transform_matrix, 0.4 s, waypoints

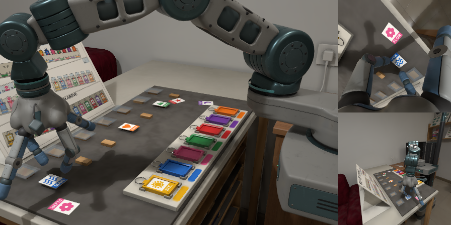R 589 304 905, -1 -11 -99, 100 -2 -1, 40, tips 0 -29 158, 124 0 138, 0 30 158, -124 0 138. Camera 106 743 1276, 41 -82 -39, -89 -45 0
matrix: 0.014 1.000 -0.013 0.589 0.994 -0.015 -0.106 0.304 -0.106 -0.011 -0.994 0.905; gripper: 0.040; thumb: 0.000 -0.029 0.158; index: 0.124 0.000 0.138; middle: 0.000 0.030 0.158; ring: -0.124 0.000 0.138

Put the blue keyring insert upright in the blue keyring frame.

matrix: 0.014 1.000 -0.004 0.595 0.995 -0.015 -0.103 0.306 -0.103 -0.002 -0.995 0.898; gripper: 0.039; middle: 0.000 0.029 0.157; ring: -0.124 0.000 0.137
